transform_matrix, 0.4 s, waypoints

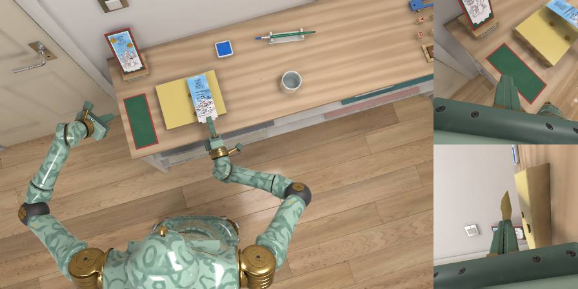R 579 -104 82, 96 26 0, 0 0 -100, 0. L 581 261 150, 46 -40 -79, -65 -76 1, 0. Base. Camera 251 -137 1471, 16 0 -99, -2 -100 -1
right matrix: 0.263 0.004 0.965 0.579 -0.965 0.000 0.263 -0.104 0.001 -1.000 0.004 0.082; gripper: 0.000
left matrix: 0.608 -0.647 0.459 0.581 -0.510 -0.762 -0.399 0.261 0.608 0.008 -0.794 0.150; gripper: 0.000
base: 0.000 0.000 0.000

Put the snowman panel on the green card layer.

right matrix: 0.270 0.006 0.963 0.539 -0.963 0.001 0.270 0.054 0.000 -1.000 0.006 0.083
left matrix: 0.608 -0.647 0.459 0.581 -0.510 -0.762 -0.399 0.261 0.609 0.009 -0.793 0.149
